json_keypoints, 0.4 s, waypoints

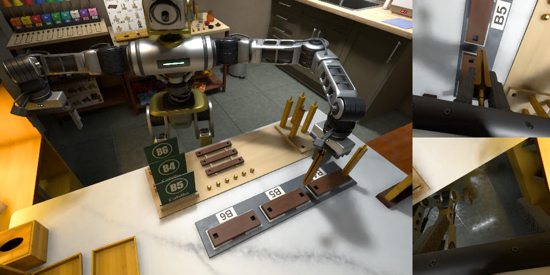R 250 -400 1032, 0 0 -100, 0 -100 0, 110. L 471 434 956, -1 0 -100, -97 -25 1, 20. Base. Camera 854 4 1512, -70 10 -71, 16 99 -1
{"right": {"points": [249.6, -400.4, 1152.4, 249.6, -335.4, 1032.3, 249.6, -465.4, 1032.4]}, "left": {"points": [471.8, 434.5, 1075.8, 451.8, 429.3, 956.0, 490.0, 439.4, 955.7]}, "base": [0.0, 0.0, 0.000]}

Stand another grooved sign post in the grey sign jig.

{"right": {"points": [249.4, -400.5, 1152.4, 249.4, -335.5, 1032.5, 249.3, -465.5, 1032.4]}, "left": {"points": [498.6, 412.6, 1060.7, 489.0, 410.3, 940.6, 508.4, 415.5, 940.7]}, "base": [-0.1, 0.0, 0.000]}
